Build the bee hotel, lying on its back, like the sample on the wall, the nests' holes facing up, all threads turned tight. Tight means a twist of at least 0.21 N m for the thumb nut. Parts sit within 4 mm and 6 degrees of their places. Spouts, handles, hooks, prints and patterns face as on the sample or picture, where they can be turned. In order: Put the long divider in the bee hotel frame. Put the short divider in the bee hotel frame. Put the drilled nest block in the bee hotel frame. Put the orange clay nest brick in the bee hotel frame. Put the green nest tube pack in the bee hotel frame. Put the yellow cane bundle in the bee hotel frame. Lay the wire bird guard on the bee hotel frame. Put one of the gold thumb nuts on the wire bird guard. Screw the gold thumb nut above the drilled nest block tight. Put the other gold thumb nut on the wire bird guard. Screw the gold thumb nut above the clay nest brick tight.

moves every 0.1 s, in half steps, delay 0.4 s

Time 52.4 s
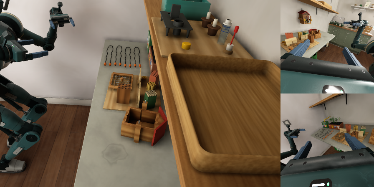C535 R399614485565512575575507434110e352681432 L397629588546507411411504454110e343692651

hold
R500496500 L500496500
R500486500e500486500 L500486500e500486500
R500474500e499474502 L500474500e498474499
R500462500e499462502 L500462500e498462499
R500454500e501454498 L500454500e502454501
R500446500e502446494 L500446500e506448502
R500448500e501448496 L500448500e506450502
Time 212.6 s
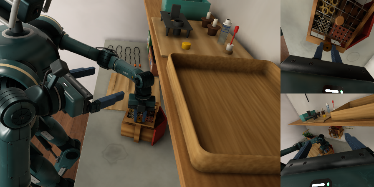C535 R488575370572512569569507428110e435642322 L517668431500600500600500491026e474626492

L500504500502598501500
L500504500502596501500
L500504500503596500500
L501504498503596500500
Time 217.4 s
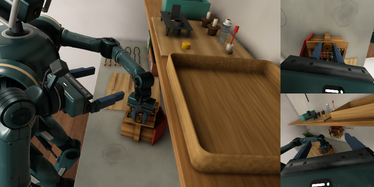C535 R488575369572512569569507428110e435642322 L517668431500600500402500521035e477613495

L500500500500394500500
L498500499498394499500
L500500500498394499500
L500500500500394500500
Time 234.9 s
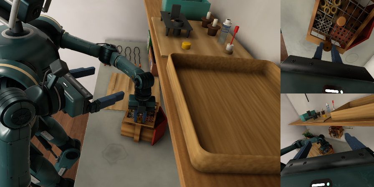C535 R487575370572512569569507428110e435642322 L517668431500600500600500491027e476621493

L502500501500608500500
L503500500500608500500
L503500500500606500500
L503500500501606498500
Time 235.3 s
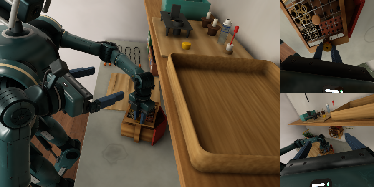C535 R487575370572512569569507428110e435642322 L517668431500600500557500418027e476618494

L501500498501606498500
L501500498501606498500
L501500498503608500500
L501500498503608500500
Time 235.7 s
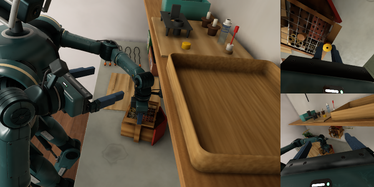C535 R487575370572512569569507428110e435642322 L517668431500600500491500400027e477617495

L502500497500608500500
L502500497500608500500e500502497
L502500497500606500500
L500500497500606500500
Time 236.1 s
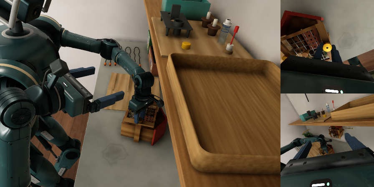C535 R487575370572512569569507428110e435642322 L517668431500600500424500436027e477615495

L500500497500608500500
L500500497500608500500
L500500497500606500500
L500500497503606500500
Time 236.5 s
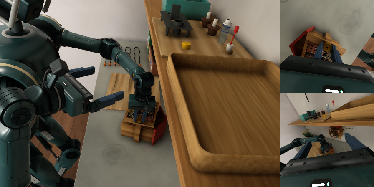C535 R487575370572512569569507427110e435642322 L517669431500600500402500518027e477614495

L500500497503608500500
L500500497502608501500
L500500497502608501500
L500500497502606501500
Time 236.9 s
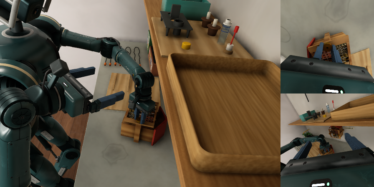C535 R488575370572512569569507428110e435642322 L517669431500600500435500576027e477613495

L498500499500606500500
L498500499500598500500
L498500499502560501500
hold
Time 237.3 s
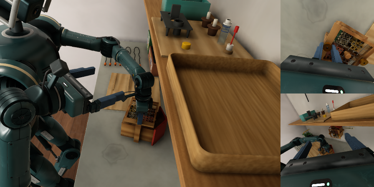C535 R488575370572512569569507428110e435642322 L517669431500600500518500598027e477611495

hold
L500500500500500500510
L500500500500500500509
hold
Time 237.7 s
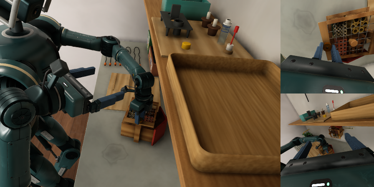C535 R488575370572512569569507428110e435642322 L517669431500600500560500580027e477611495

L500500500
hold
L500500500500474500500
L500500500500432500500
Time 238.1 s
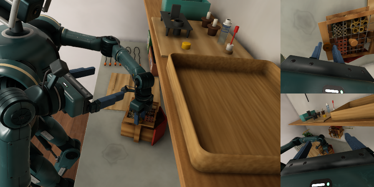C535 R487575369572512569569507427110e435642322 L517669431500600500560500580036e477611495

L500500500498402499500
L500500500498394499500
L500500500500392500500e498510499
L500500500500392500500
L500500500498394499500
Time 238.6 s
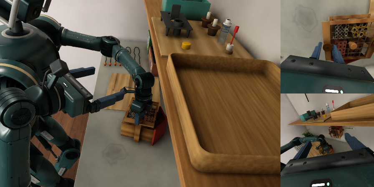C535 R488575369572512569569507427110e435642322 L517669431500600500531500595036e477611495

L500498500498394499500
L500500500500394500500
L500500500500392500500
L500500500498394499500
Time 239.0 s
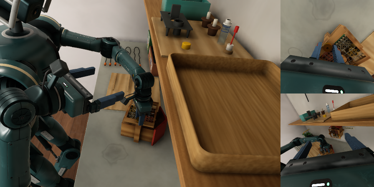C535 R488575369572512569569507428110e435642322 L517669431500600500455500589036e477613495

L500500500498394499500
L500500500498394499500
L500500500498392499500
L500500500497392500500
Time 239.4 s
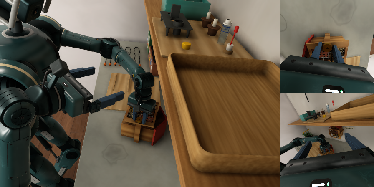C535 R488575369572512569569507428110e435642322 L517668431500600501408500540036e477613494

L500500500499394502500e497516498
L502500501500394500500
L500500500500394500500
L498500499500392500500
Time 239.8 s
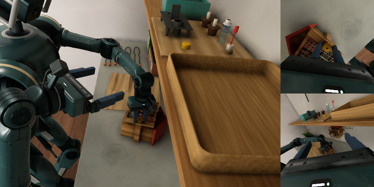C535 R488575369572512569569507428110e435642322 L517668431501600500407501464036e477614495

L498500499498392499500
L500500500498394499500
L502500501500394500500
L500500500500394500500
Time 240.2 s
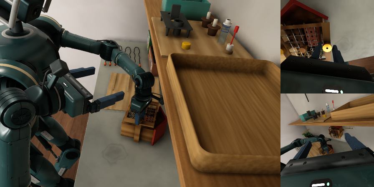C535 R488575369572512569569507428110e435642322 L517668431500600500459500409036e477616494

L498500499500394500500
L499500502500420500500
L500500500500462500500
hold
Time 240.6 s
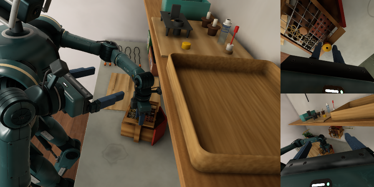C535 R488575370572512569569507428110e435642322 L517668431500600500536500407036e477618494

hold
L500500500500500500465
hold
hold
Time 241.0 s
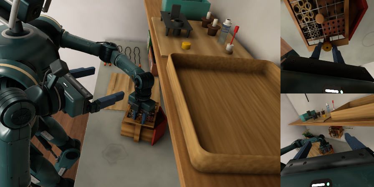C535 R488575370572512569569507428110e435642322 L517668431500600500580500440036e476619494

hold
hold
hold
L502500501500542500500
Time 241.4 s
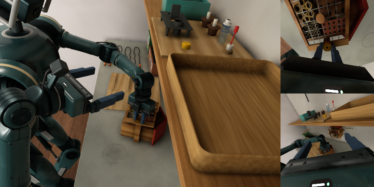C535 R487575370572512569569507428110e435642322 L517668431500600500580500440027e476619494

L502500501500582500500
L502500501500598500500
L503500500500600500500
L503500500500600500500
L503500500500600500500
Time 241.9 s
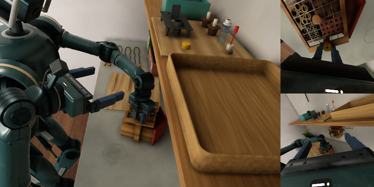C535 R487575369572512569569507428110e435642322 L517668431500600500560500420026e476618494

L503500500502600501500
L501500498502602501500
L501500498501602498500
L501500498501600498500
